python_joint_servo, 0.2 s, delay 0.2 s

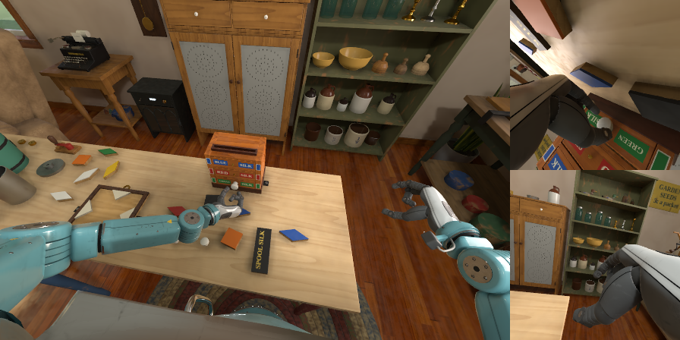R joints -14 25 14 125 35 -40 30, 453 -309 202, 51 43 -74, 85 -35 38, 41, tips 15 8 124, 15 85 125, 6 43 74. L joints 35 41 -80 94 -42 -26 -11, 502 152 53, 98 9 -19, 0 88 47, 17, tips 16 -24 125, 15 -69 125, 6 -43 73. Torso joints 378. Base. Camera 122 12 651, 64 10 -76, 15 -99 0
right.servo_j([-0.238, 0.432, 0.237, 2.179, 0.613, -0.703, 0.521])
right.gripper.move(0.041)
right.move_thumb(0.015, 0.008, 0.124)
right.move_index(0.015, 0.085, 0.125)
right.move_middle(0.006, 0.043, 0.074)
left.servo_j([0.610, 0.723, -1.394, 1.637, -0.728, -0.459, -0.188])
left.gripper.move(0.017)
left.move_thumb(0.016, -0.024, 0.125)
left.move_index(0.015, -0.069, 0.125)
left.move_middle(0.006, -0.043, 0.073)
torso.move(0.378)
base.move(0.000, 0.000, 0.000)

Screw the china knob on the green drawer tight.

right.servo_j([-0.238, 0.432, 0.237, 2.178, 0.614, -0.703, 0.521])
right.move_index(0.015, 0.086, 0.125)
right.move_middle(0.006, 0.044, 0.075)
left.servo_j([0.333, 0.613, -0.936, 1.523, -1.263, -0.111, 0.239])
left.move_thumb(0.015, -0.024, 0.124)
left.move_middle(0.006, -0.043, 0.074)
